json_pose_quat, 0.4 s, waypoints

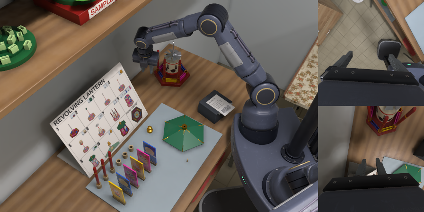R 470 -516 194, -8 -19 -98, -92 39 0, 28. L 373 427 374, 0 0 -100, 0 -100 0, 110. Base. Camera 603 616 1257, -11 -64 -76, -99 15 1
{"right": {"position": [0.470, -0.516, 0.194], "rotation": [0.085, 0.550, -0.829, 0.057], "gripper": 0.028}, "left": {"position": [0.373, 0.427, 0.374], "rotation": [0.000, -1.000, 0.000, 0.001], "gripper": 0.110}, "base": [0.000, 0.000, 0.000]}

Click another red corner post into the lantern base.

{"right": {"position": [0.537, -0.383, 0.192], "rotation": [0.057, 0.516, -0.854, 0.037]}, "left": {"position": [0.373, 0.428, 0.374]}}
